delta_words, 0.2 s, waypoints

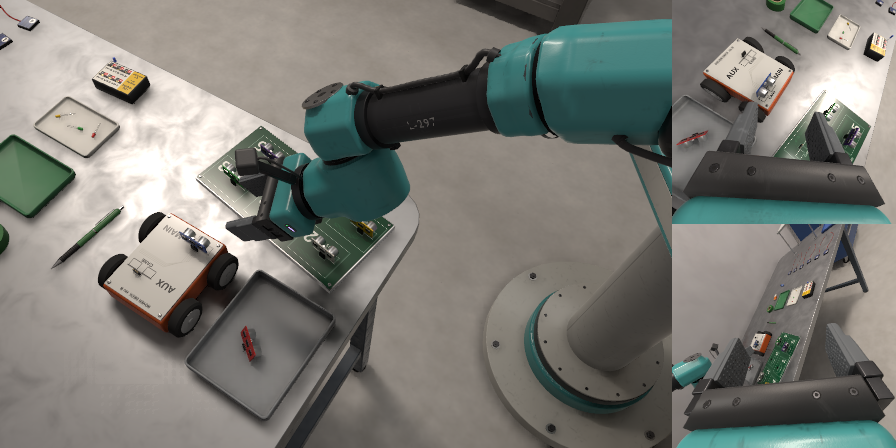R 108 503 789, -97 20 -12, 2 56 83, 94. L -118 650 412, -81 57 15, 17 -2 99, 60. Camera 783, 0 86 51, 100 0 0

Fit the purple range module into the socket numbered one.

R right 0 L right 4 up 2 away 44 cw 9 tipright 1
